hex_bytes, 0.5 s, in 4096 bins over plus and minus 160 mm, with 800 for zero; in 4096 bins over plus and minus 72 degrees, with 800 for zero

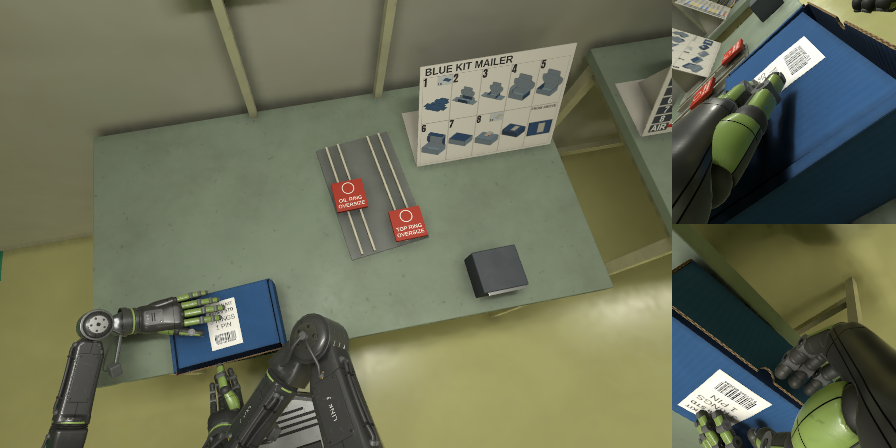R -259 1034 5, -34 18 92, 6 98 -17, 45, tips 15 17 124, 21 77 125, 4 77 125, -13 77 122, -27 80 110. L -378 1106 125, 25 96 8, -94 27 -21, 28, tips 56 -104 74, 26 -142 98, 4 -153 102, -18 -144 99, -40 -123 85. Base. Camera 1945, 0 94 34, 100 0 0

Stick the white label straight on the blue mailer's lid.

82490E9368008008008658008008008008008008008008008008008008008008007F77EF7F28128037FCDC38008008008027EE7FD800800800800800800800800800800800800
